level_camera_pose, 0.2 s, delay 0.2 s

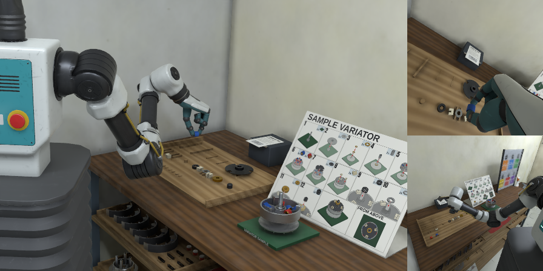R 1 606 1822, 5 100 3, 91 -5 40, 3, tips 15 34 124, 16 58 125, 7 45 63, -10 42 56, -22 42 51. Base. Camera 761, 1 32 95, 100 -4 0
R500651705505600503591495540003t500500500i500500500m500500500r500500500l500500500 B500500500

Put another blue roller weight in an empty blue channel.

R501650705504600502591495540000t501511497i501491497m500499501r500499501
